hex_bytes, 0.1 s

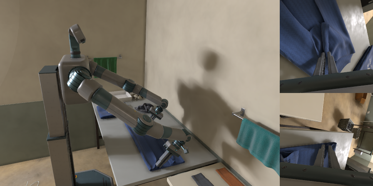R 143 873 956, -64 74 -22, -70 -67 -24, 13. L 80 863 1458, -54 84 7, -83 -55 10, 10. Base. Camera 900, 1 36 93, 100 -2 0

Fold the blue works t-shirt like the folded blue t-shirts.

8017FF7ED800800800DE48028067EE7F47FF800DF0800800800
